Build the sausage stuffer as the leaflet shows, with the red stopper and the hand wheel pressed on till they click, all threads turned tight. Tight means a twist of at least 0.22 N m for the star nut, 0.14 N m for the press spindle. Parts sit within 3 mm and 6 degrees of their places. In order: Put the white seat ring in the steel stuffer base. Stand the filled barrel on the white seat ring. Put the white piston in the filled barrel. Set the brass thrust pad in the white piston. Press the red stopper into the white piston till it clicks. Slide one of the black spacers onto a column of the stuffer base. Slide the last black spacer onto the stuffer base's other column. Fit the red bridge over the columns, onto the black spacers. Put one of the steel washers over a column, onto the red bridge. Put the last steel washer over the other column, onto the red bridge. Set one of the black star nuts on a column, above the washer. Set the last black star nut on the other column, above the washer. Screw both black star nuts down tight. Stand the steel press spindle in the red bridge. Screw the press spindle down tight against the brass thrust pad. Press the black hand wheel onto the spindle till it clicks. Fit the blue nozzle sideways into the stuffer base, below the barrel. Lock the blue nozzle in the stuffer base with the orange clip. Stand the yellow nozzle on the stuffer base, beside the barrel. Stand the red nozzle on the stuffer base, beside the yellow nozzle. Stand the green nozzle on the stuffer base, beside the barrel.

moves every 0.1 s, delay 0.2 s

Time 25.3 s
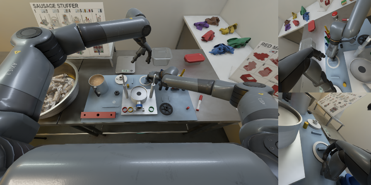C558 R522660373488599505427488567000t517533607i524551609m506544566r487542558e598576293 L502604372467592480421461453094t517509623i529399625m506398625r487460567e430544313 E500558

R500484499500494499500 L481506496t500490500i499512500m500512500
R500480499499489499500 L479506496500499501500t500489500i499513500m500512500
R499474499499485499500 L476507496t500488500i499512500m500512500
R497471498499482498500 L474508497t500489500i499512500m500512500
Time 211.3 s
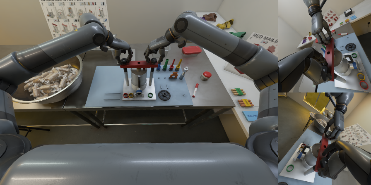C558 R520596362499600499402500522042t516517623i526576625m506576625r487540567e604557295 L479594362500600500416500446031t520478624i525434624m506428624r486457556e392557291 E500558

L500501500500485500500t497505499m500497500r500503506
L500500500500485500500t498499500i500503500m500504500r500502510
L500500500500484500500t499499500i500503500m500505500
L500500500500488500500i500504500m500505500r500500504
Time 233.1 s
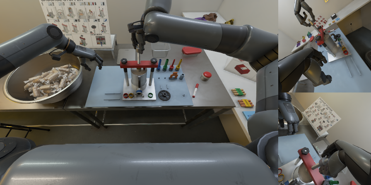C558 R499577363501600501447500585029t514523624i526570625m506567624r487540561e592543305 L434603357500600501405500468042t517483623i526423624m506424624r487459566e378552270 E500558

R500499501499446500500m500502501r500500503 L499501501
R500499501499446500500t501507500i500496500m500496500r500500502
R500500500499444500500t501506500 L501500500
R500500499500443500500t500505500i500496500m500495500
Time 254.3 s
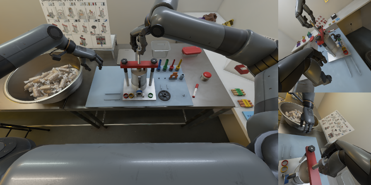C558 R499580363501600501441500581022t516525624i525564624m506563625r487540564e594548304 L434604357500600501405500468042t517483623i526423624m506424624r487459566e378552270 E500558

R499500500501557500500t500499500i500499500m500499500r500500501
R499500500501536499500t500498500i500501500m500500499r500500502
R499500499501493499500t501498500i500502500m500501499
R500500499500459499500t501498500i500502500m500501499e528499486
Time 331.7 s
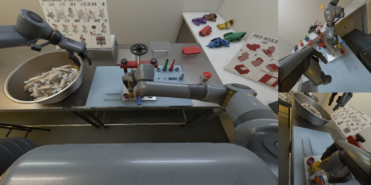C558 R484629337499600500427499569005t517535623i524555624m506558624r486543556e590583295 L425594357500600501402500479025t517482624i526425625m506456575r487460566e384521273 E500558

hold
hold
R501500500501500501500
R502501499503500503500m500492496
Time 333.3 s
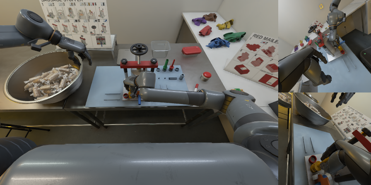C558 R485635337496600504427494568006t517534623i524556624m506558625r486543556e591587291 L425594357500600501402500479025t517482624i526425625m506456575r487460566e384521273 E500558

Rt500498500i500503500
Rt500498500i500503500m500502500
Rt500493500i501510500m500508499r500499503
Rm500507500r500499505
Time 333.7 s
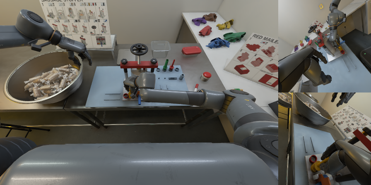C558 R485635337496600504427494568011t517532623i525558624m506560625r486543556e592586291 L425594357500600501402500479025t517482624i526425625m506456575r487460566e384521273 E500558

Rt500496500r500499505
Ri500502501r500499505
Rr500499505
R500499500r500499504
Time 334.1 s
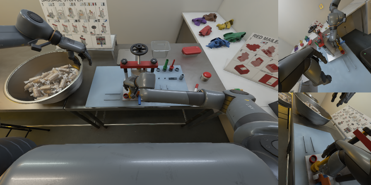C558 R485635337496600504427494568024t517526623i525567624m506567624r487542561e592586291 L425594357500600501402500479025t517482624i526425625m506456575r487460566e384521273 E500558

R500494500t500500501r500499503
R501484500
R501474500t500499500i500501500m500501500
R501467500500501500500
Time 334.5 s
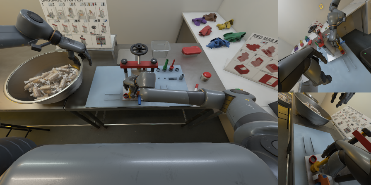C558 R485633337495600504427494568024t517526623i525567625m506567624r487540566e592586292 L425594357500600501402500479025t517482624i526425625m506456575r487460566e384521273 E500558

R507463500
R519460500499502499500
R531463500499503499500
R540467501e533471487
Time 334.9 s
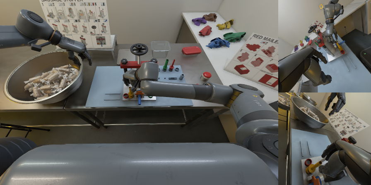C558 R487619337495600504428494569026t517525623i525568625m506568625r487540567e594581294 L425594357500600501402500479025t517482624i526425625m506456575r487460566e384521273 E500558

R546473502499502500500
R549476504499503499500
R549480506499503499500
R550484509499503499500
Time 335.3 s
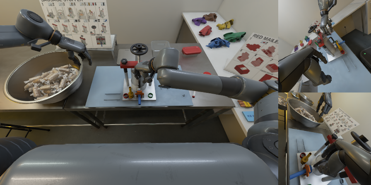C558 R507604338496600503431495573026t517525623i525568625m506568625r487540567e610566286 L425593357500600501402500479025t517482624i526425625m506456575r487460566e384521273 E500558

R550487513500503500500
R549490517500503500500
R548494522499503499500
R546499528499503499500
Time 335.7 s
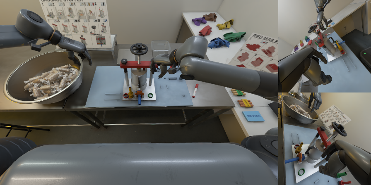C558 R529599344497600503435495576026t517525623i525568625m506568625r487540567e621553272 L425594357500600501402500479025t517482624i526425625m506456575r487460566e384521273 E500558

R542503533499503499500e503489494
R539506537499503499500
R535508539500503499500
R532511541500503500500
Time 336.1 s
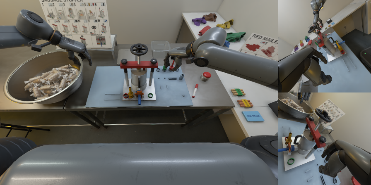C558 R547600357498600502438497578026t517525623i525568625m506568625r487540567e623549270 L425594357500600501402500479025t517482624i526425625m506456575r487460566e384521273 E500558

R528511544500503500500
R524511546500503499500
R522510548500503499500
R519510549500503499500
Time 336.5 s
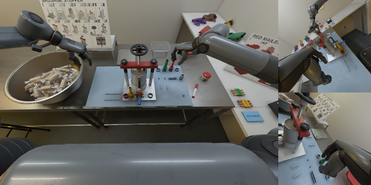C558 R558604373498600501441498581026t517525623i525568625m506568625r487540567e620553275 L425594357500600501402500479025t517482624i526425625m506456575r487460566e384521273 E500558

R516511550500503499500
R512514549500503499500
R509522543501503499500
R505533531501503499500
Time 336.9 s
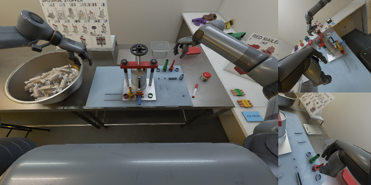C558 R567610397499600500445500583026t517525623i525568625m506568625r487540567e607561292 L425594357500600501402500479025t517482624i526425625m506456575r487460566e384521273 E500558

R502538519501503499500e479512515
R500533509500503499500
R500521503
hold
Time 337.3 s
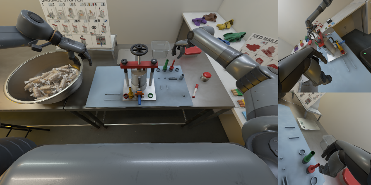C558 R569624406500600499448501585026t517525623i525568625m506568625r487540567e597565299 L425594357500600501402500479025t517482624i526425625m506456575r487460566e384521273 E500558

R500502499
hold
hold
R499508499
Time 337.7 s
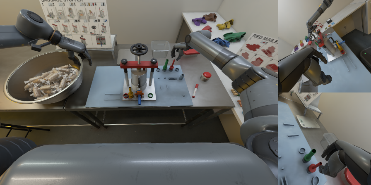C558 R569626406500600500449500586026t517525623i525568625m506568625r487540567e596566299 L425594357500600501402500479025t517482624i526425625m506456575r487460566e384521273 E500558

R499517499501500500500
R500524499
R500525499t500502500i500496500m500497500
R499524499500499500500t500504500i499494500m500495500
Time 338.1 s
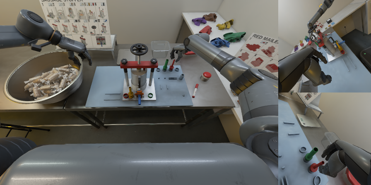C558 R568631406500600500448500586026t517525623i525568625m506568625r487540567e596568299 L425594357500600501402500479025t517482624i526425625m506456575r487460566e384521273 E500558

R500519500t500504500m500495500
R500510500t500504500i499494500m500495500
Rt500503500i499494500m500495500
Rt500503500i499494500m500495500
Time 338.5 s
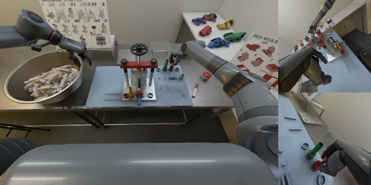C558 R568640406500600500448500585016t517529623i525562625m506563625r487540567e592572300 L425594357500600501402500479025t517482624i526425625m506456575r487460566e384521273 E500558

Rt500503500i499493499m500495500
R500500500t500504500i499493499m500495500
Rt500504500m500495500
Rt500499500i500501500m500495500
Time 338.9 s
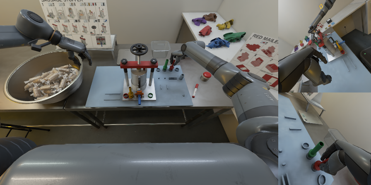C558 R568640406501600501448500585006t517532623i524554625m506557625r487540567e592572300 L425594357500600501402500479025t517482624i526425625m506456575r487460566e384521273 E500558

Rt501505498i500498499m500498498
Rt501512496i500495498m500496497r500500497
Rt501510498i500496499m500498498
Rt501509497i500496498m500496498r500500497
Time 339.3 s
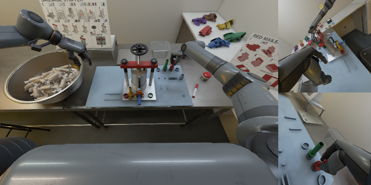C558 R568640406501600501448500585004t517533623i524553624m506555624r487540566e592572300 L425594357500600501402500479025t517482624i526425625m506456575r487460566e384521273 E500558

Rt501509498i500495498r500500497
R500498500r500500497
R500491500r500500497
R500482499t501509497r500500497
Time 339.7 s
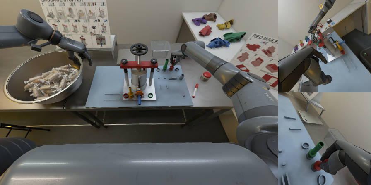C558 R568640406501600500448500585003t517534623i524553624m506555624r487540562e592572300 L425594357500600501402500479025t517482624i526425625m506456575r487460566e384521273 E500558

R500473497
R499467493r500501498
R496460485e525482487
R494456478
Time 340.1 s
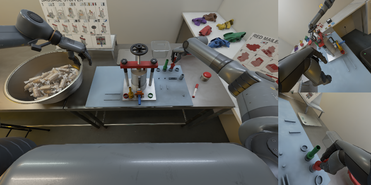C558 R568630405501600501448500585003t517535623i524553624m506555624r487540559e597568298 L425594357500600501402500479025t517482624i526425625m506456575r487460566e384521273 E500558

R491455473t501510497m500494497r500501499
R488456470t501512497i499494498
R486457469t501513495i499493497m500493496r500501499
R483459468t501513496r500501499
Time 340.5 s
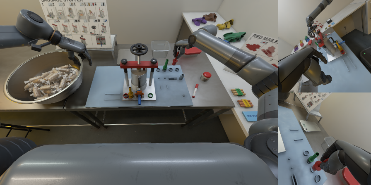C558 R564611394501600501448499585002t517535623i524553624m506555624r487542557e609560290 L425594357500600501402500479025t517482624i526425625m506456575r487460566e384521273 E500558

R480462468t501514495i499492497m500492496
R477463468
R474465468e509481489
R471466468
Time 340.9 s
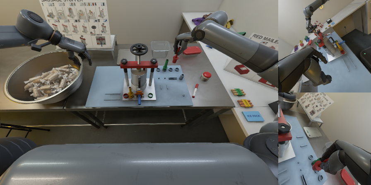C558 R556594381500600501448499585001t516535623i524551624m506555624r486543556e615553282 L425594357500600501402500479025t517482624i526425625m506456575r487460566e384521273 E500558

R468469469
R466472470
R463473470
R462476471
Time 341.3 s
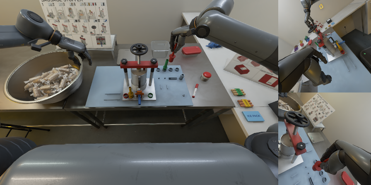C558 R543581367500600501448499585001t516535623i524551624m506555624r486543556e617547281 L425594357500600501402500479025t517482624i526425625m506456575r487460566e384521273 E500558

R460479472
R457482472
R455485473
R454489474
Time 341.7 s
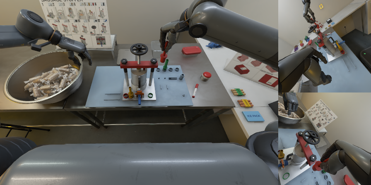C558 R526571355500600501448499585001t516535623i524551624m506555624r486543556e613545286 L425594357500600501402500479025t517482624i526425625m506456575r487460566e384521273 E500558

R453495475e477498526
R452500477
R452508480
R453517484
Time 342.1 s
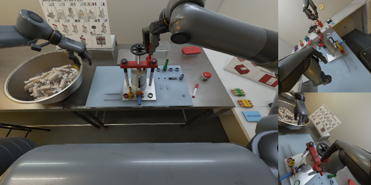C558 R505569344500600501448499585001t516535623i524551624m506555624r486543556e603545297 L425594357500600501402500479025t517482624i526425625m506456575r487460566e384521273 E500558

R457527488
R463535492
R470542495t502512497i500494498m500492497
R475547497t502514496
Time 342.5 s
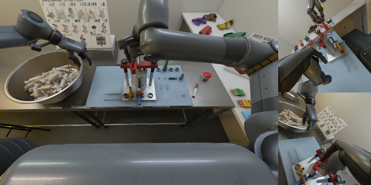C558 R487579338500600500448500585001t516535623i524551624m506555624r486543556e590550307 L425594357500600501402500479025t517482624i526425625m506456575r487460566e384521273 E500558

R481550498e486523503
R485551499m500491496e490524500
R489552500i499493497e492524498
R492553501
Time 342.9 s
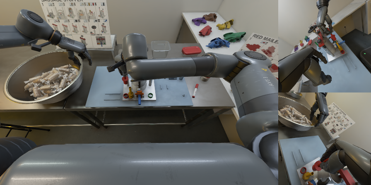C558 R478600337500600500447500585001t517536623i524551624m506555625r486543556e582560309 L425594357500600501402500479025t517482624i526425625m506456575r487460566e384521273 E500558

R495552501
R498548500
R499539499
R500527499t501511496i500495498m500493496
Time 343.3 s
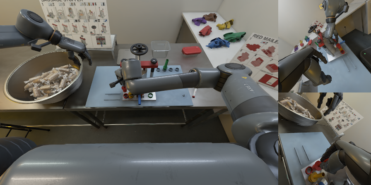C558 R475622337500600500447500585001t517535623i524551624m506555625r486543556e580571306 L425594357500600501402500479025t517482624i526425625m506456575r487460566e384521273 E500558

R500514499t501509497i500496498m500494497
hold
hold
hold
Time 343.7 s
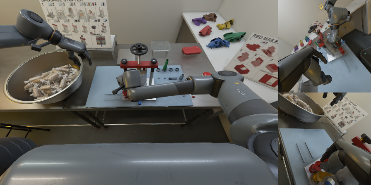C558 R475630337500600500447499585002t517535623i524551624m506555625r486543556e579575305 L425594357500600501402500479025t517482624i526425625m506456575r487460566e384521273 E500558

R500500501
R500501501
R500503500499500499500e498497502
R500505500
R500505500
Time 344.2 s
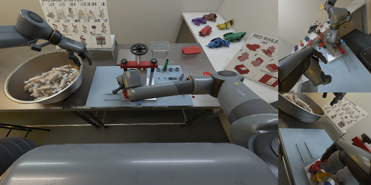C558 R475630337500600500447500585002t517535623i524551624m506555625r486543556e579575305 L425594357500600501402500479025t517482624i526425625m506456575r487460566e384521273 E500558

R500504500
R500504500
R500505500
R500505500
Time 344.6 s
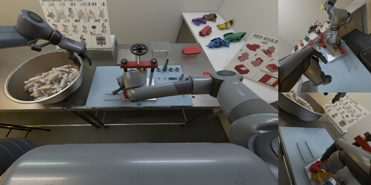C558 R475632337500600499447501585002t517535623i524551624m506555625r486543556e578576305 L425594357500600501402500479025t517482624i526425625m506456575r487460566e384521273 E500558

R500505499
R500505499
R500505500
R500503500t500505499i500498500m500497499
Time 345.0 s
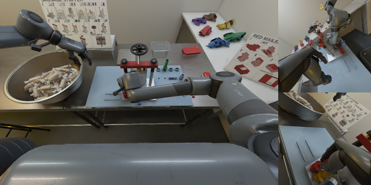C558 R475635337500600499447501585002t517535623i524551624m506555625r486543556e578577305 L425594357500600501402500479025t517482624i526425625m506456575r487460566e384521273 E500558

Rt499500500i500499500m500499500
R500500500t500499500i500501500m500501500
Rt500499500i500502500m500502500
Rt500498500i500503500m500502500
